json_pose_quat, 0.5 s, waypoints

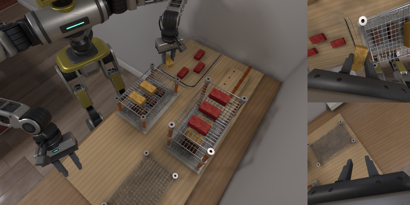R 567 -255 187, 50 -4 -87, -8 -100 0, 36. L 344 302 187, 0 0 -100, -24 -97 0, 31. Base. Camera 840 -101 828, -44 28 -85, 56 83 -1
{"right": {"position": [0.567, -0.255, 0.187], "rotation": [0.010, 0.965, -0.037, 0.259], "gripper": 0.036}, "left": {"position": [0.344, 0.302, 0.187], "rotation": [0.001, -0.993, 0.119, 0.001], "gripper": 0.031}, "base": [0.000, 0.000, 0.000]}

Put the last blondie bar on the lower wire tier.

{"right": {"position": [0.566, -0.256, 0.187]}, "left": {"position": [0.371, 0.244, 0.184], "rotation": [0.000, -0.998, -0.060, 0.001]}}
